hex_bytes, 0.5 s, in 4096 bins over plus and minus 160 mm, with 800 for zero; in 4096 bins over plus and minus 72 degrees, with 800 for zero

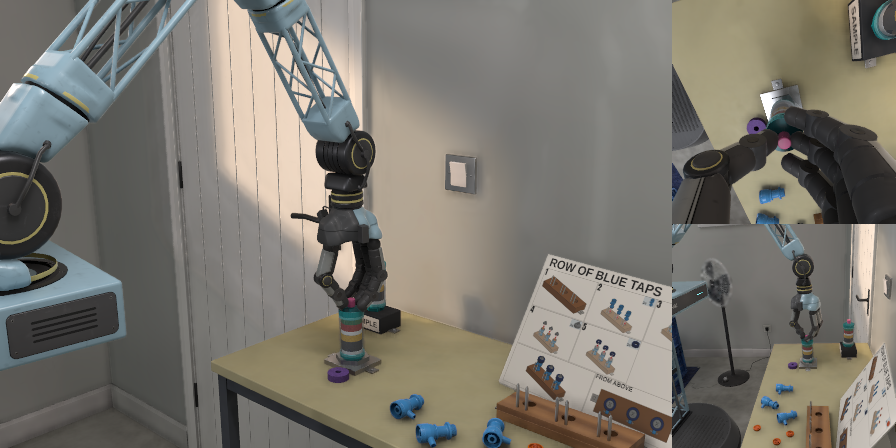R 16 517 1447, 2 100 1, 88 -2 47, 12, tips 0 -18 175, 30 9 177, 0 17 178, -30 8 177. Camera 1387, -1 25 97, 100 2 0

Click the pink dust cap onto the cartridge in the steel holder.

7FE8037B4800800800FFF8008008008007F48018007F07F88007F4801
